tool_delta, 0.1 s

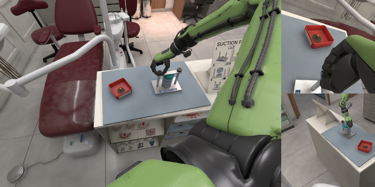R 104 478 487, 0 99 -13, -98 3 22, 19, tips 14 29 124, 23 60 124, 8 67 126, -11 43 56. Base. Camera 627, 0 81 59, 100 0 0

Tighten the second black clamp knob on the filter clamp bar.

R499500497501494486503t500498500i500502500m500502500r500500500 B500500500
